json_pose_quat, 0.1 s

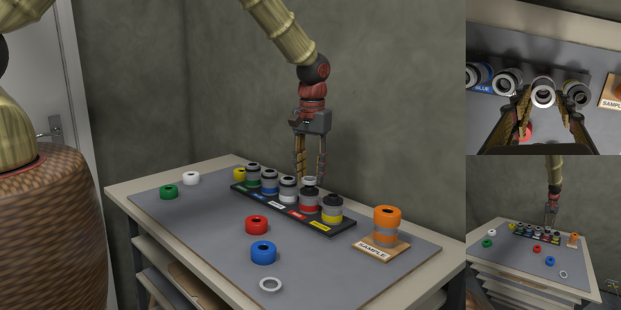R 734 -124 984, 1 0 -100, 21 -98 0, 43. Base. Camera -14 -751 1360, 58 75 -31, 78 -62 -3
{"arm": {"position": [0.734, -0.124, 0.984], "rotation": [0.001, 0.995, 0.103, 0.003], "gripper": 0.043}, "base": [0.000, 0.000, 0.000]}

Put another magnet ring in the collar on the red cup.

{"arm": {"position": [0.734, -0.124, 0.979], "gripper": 0.035}}
